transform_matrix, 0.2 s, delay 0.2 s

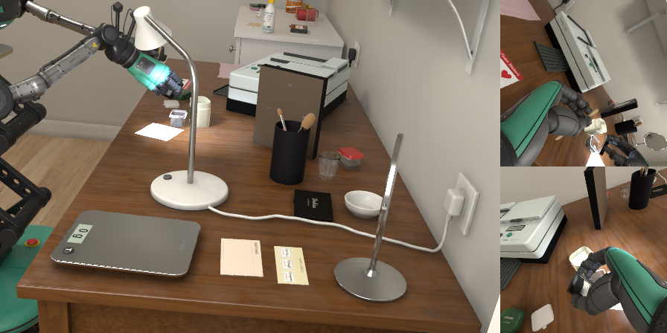R 517 72 99, 26 70 -67, 87 -46 -15, 37, tips 15 20 124, 24 72 125, 6 71 125, -10 43 56, -22 42 51. L 453 244 141, 54 -84 -3, -82 -53 23, 0, tips 15 -41 124, 24 -54 125, 5 -53 125, -11 -43 56, -22 -42 51. Base. Camera 737 -1382 529, 1 91 -41, 100 3 9
right matrix: 0.412 0.874 0.259 0.517 0.543 -0.463 0.700 0.072 0.732 -0.147 -0.665 0.099; gripper: 0.037; thumb: 0.015 0.020 0.124; index: 0.024 0.072 0.125; middle: 0.006 0.071 0.125; ring: -0.010 0.043 0.056; little: -0.022 0.042 0.051
left matrix: 0.209 -0.818 0.536 0.453 0.098 -0.528 -0.844 0.244 0.973 0.229 -0.030 0.141; gripper: 0.000; thumb: 0.015 -0.041 0.124; index: 0.024 -0.054 0.125; middle: 0.005 -0.053 0.125; ring: -0.011 -0.043 0.056; little: -0.022 -0.042 0.051
base: 0.000 0.000 0.000

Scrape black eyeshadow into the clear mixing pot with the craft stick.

right matrix: 0.335 0.930 0.152 0.501 0.768 -0.363 0.527 0.087 0.546 -0.060 -0.836 0.091; gripper: 0.022; thumb: 0.017 0.041 0.119; index: 0.023 0.062 0.123; middle: 0.005 0.062 0.121; ring: -0.011 0.042 0.056; little: -0.022 0.042 0.050
left matrix: 0.209 -0.818 0.536 0.453 0.098 -0.528 -0.844 0.244 0.973 0.229 -0.030 0.142; thumb: 0.018 -0.059 0.117; index: 0.022 -0.045 0.122; middle: 0.005 -0.043 0.120
